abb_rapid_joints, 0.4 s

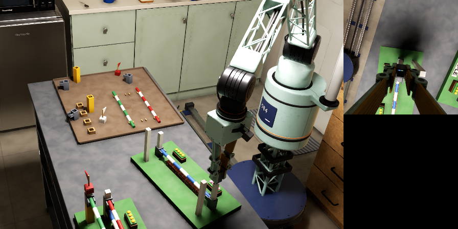R joints -36 42 82 0 55 -66, 748 514 186, 0 0 -100, 98 21 0, 23. Torso joints 155. Base. Camera 1380 1344 1122, -38 -72 -58, -91 41 9
MoveAbsJ [-35.7,42.3,82.3,-0.2,55.4,-66.5], vmax, fine, tool0;
g_MoveTo 22.5;
Set_torso [155.0];
Set_base [0.0,0.0,0.0];

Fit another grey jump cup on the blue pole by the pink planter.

MoveAbsJ [-35.7,42.6,82.9,-0.2,54.6,-66.5], vmax, fine, tool0;
g_MoveTo 13.8;
Set_base [-0.1,-0.1,0.0];
